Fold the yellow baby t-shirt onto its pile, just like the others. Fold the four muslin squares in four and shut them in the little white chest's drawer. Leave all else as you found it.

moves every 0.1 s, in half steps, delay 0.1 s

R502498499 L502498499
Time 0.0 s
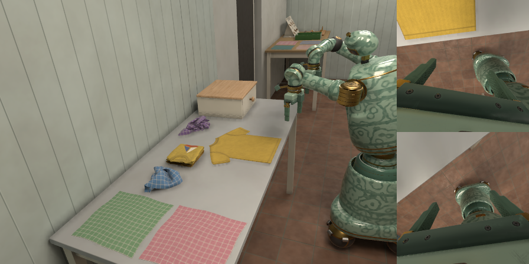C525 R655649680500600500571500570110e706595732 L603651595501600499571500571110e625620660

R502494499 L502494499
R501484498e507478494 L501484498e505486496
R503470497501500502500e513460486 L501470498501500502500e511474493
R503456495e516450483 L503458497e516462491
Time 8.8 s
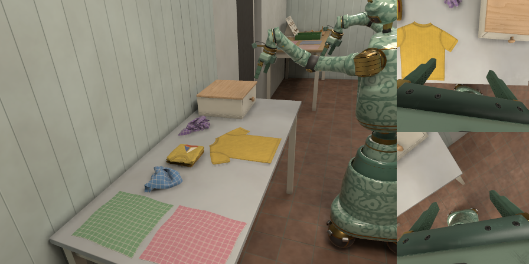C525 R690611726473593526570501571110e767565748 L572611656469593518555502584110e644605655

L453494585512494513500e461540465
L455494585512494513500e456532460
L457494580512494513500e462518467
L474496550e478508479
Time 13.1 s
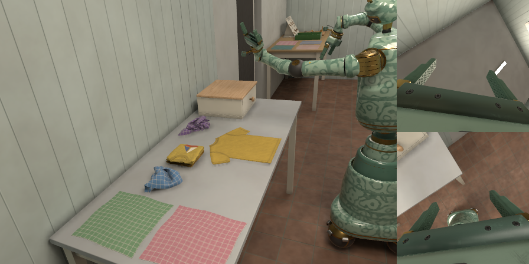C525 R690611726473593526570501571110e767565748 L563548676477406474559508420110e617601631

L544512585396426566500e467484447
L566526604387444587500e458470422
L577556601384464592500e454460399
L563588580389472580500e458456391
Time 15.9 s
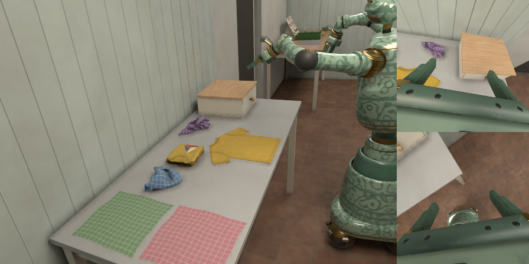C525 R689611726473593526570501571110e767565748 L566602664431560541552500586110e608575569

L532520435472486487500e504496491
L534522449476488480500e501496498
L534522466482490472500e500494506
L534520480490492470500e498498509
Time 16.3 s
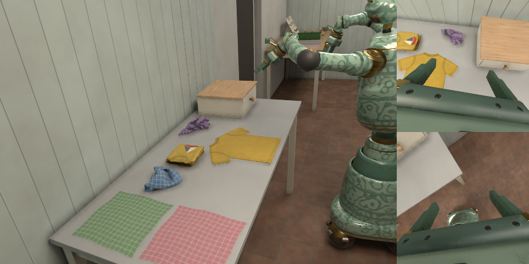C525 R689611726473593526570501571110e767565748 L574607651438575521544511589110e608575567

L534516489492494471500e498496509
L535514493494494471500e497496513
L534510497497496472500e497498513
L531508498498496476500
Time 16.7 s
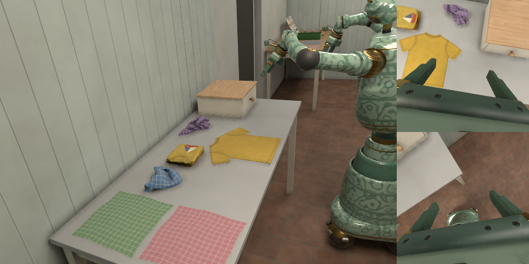C525 R689611726473593526570501571110e767565748 L581610649454588516543506590110e608574569

L527506499497498480500
L525502500497500482500
L522500498498500484500
L520500499498500486500e497506505
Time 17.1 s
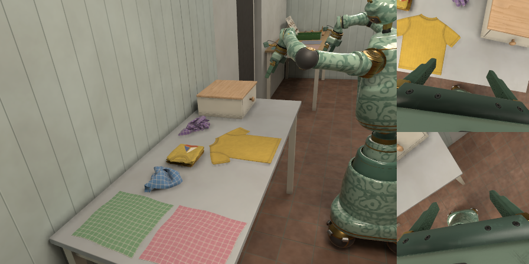C525 R689611726473593526570501571110e767565748 L586611649465593514542502591110e608573570

L516500498499500490500e497508505
L510500499500500494500e499504502
L506498498499500496500e501496502
hold
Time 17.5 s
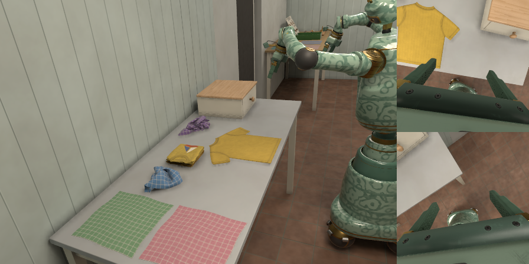C525 R689611726473593526570501571110e767565748 L589611649471595513542500591110e608574571

hold
L500500500
hold
hold
B501503501
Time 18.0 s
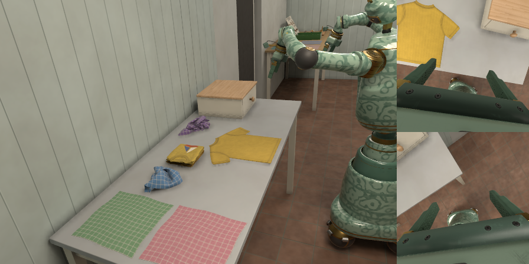C525 R689611726473593526570501571110e767565748 L589611649472595513542500591110e608574571

B502510504
B503519508
B505528513
B507535516
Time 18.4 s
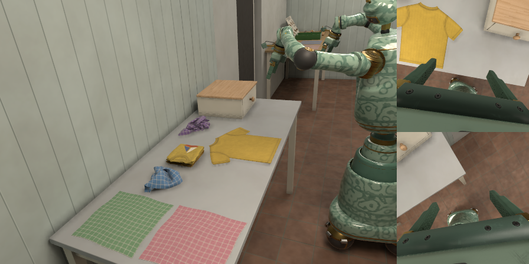C525 R681611721472593525569501572110e758565744 L583611641472595512540501591110e603574564

B508543519
B508549521
B509555524
B510560526
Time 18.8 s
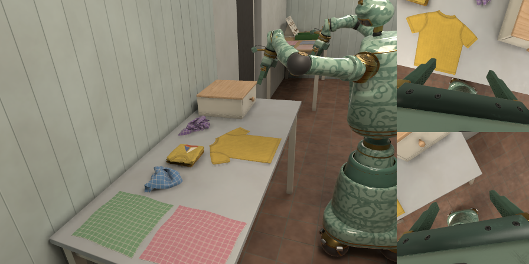C525 R655611703471593523564501577110e734565733 L562611616471595510534500594110e590574544

B511564528
B511566529
B511568530
B511567530
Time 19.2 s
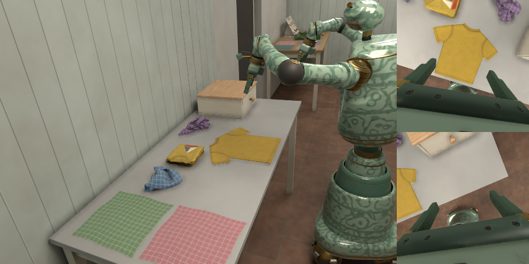C525 R625611678469593521557500582110e701565716 L540611584470595508526500597110e574574515

B511567530
B511565529
B511562527
B510557525
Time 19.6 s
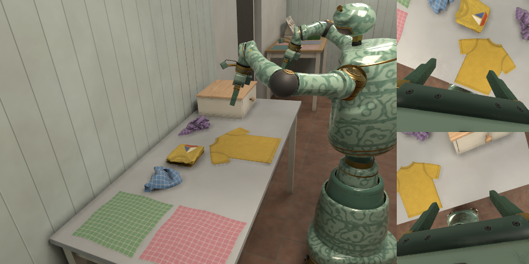C525 R598611652467593518550500587110e671565696 L521611551470595505518500598110e561574485

B509552523
R504498501500500500500 B508546520
B507539517
R502500501 B505531514
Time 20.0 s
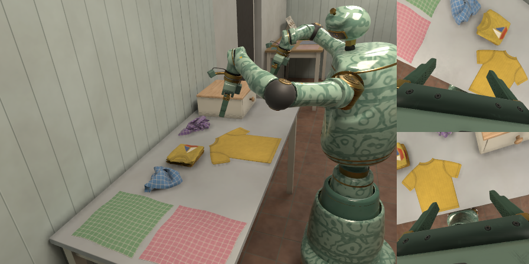C525 R583611635467593517545500589110e650565680 L511611530470595504512500599110e553574463

B504523510
B503515506
hold
hold
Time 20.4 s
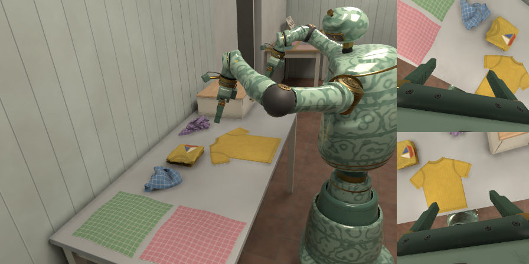C525 R577611627466593516543500590110e643565674 L507611521469595503510500599110e550574454

hold
hold
hold
hold
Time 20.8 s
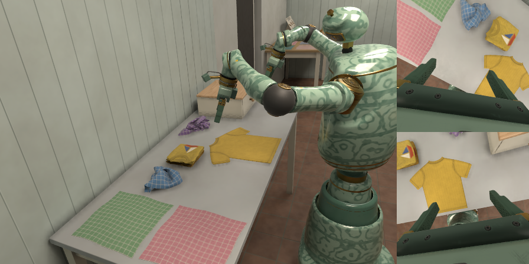C525 R577611628466593516543500590110e643565674 L507611522469595503510500599110e551574455

hold
hold
B501497503
B504489514
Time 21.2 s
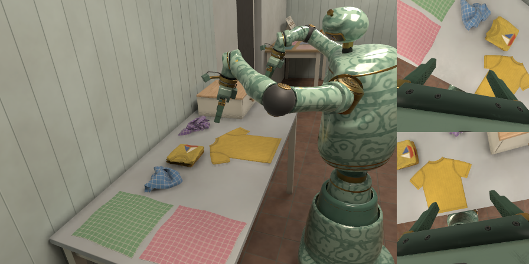C525 R577611628466593516543500590110e643565674 L507611522469595503510500599110e551574455

B508478528
B512467543
B516458555
B520450565
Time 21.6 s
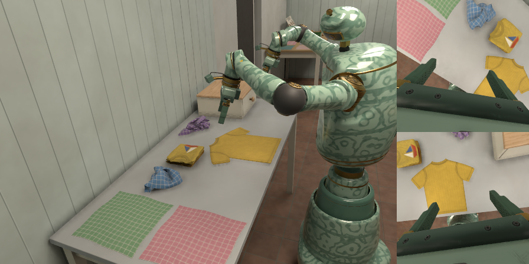C525 R567611632464593511530500595110e629565685 L513611517469595499496500600110e562574456

B522445571
B523443574
B523443574
B523445571
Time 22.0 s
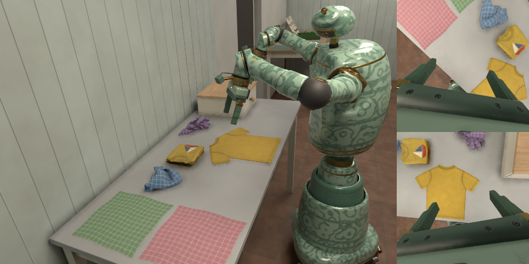C525 R552611636463593504512500599110e600565701 L521611513470595493478500597110e583574464

B520450565
B517458555
B512468543
B508478529
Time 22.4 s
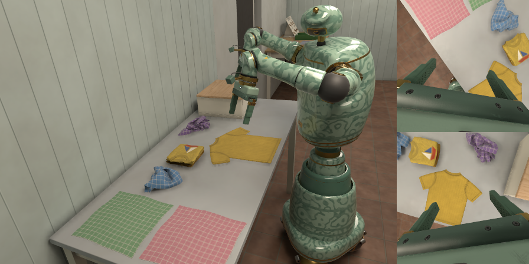C525 R539611637463593498495500600110e575565709 L528611511472595488462500592110e598574472

B504489514
hold
hold
hold
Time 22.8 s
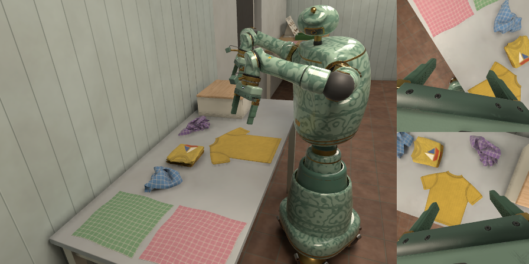C525 R537611637463593497493500600110e571565709 L529611510472595487459500591110e600574473

hold
hold
B499502498
B495509492
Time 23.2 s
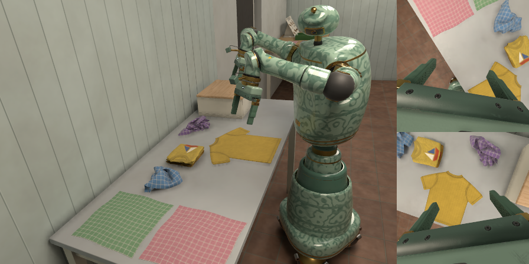C525 R537611637463593497493500600110e571565709 L529611510472595487460500591110e600574473

B491519483
B487526476
B486528474
B488524478
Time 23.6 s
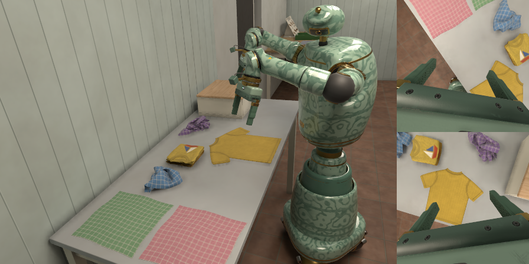C525 R545611634463593499499500600110e583565705 L529611508471595489465500594110e598574467

B493514487
hold
hold
hold
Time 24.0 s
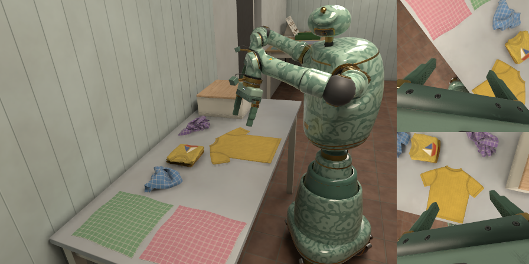C525 R547611634463593500501500600110e588565703 L529611508471595490467500595110e597574465

hold
R502500499500500500497 L502502499500500500497
R500510506499502498500 L504516514499504498500
R497520511499504496497 L508532529499510496497
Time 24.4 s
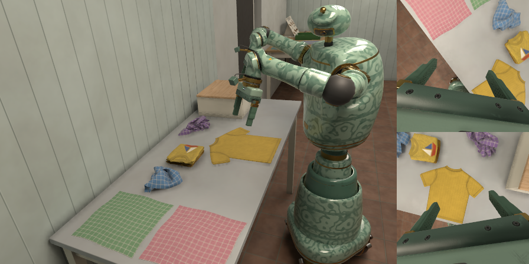C525 R547612634463593500502500600107e588566703 L529613509471595490468501595107e596574465

R493524514498504494500 L510542537501514496500
R493526514500506492496 L513546540500514494496
R496528516500506492500 L513548542500514494500
R495532518498506492496 L515552548500516494496
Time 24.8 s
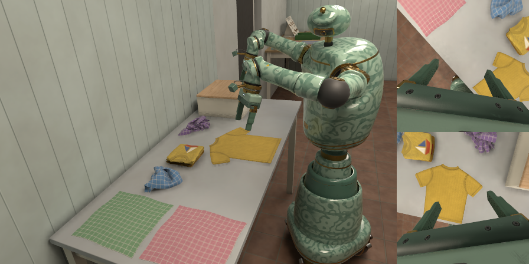C525 R546618637468595501505501600100e588569705 L531622517474596492478502598100e593577467

R495534518498506492500 L516554552500518494500
R495534518500506492495 L519556553500518492495
R495536518500508492500 L521558554500518492500
R495540520499508490495 L524558558500520492495
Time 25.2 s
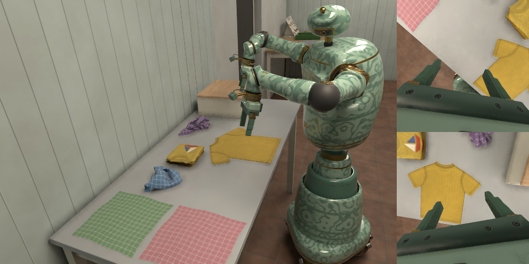C525 R544627641475597502511501599086e588574706 L536636529479598495493504600086e587581471

R495542520497508490500 L526558564502522491500
R495542520497508490494 L528558565502522491494
R495544520499508490500 L528558567500522492500
R496544518499508490494 L531558568499522490494
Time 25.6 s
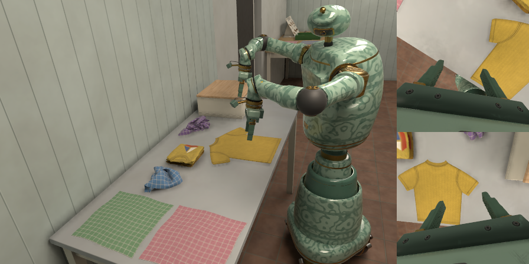C525 R543636646483598502517501599074e588579708 L541649543485599498509504600074e579587478

R498546517499510488500 L534556572501524489500
R499548519499510488495 L536554573501524489495
R501548518499510488500 L537552577502524491500
R502550516497510488493 L537550577500526492493
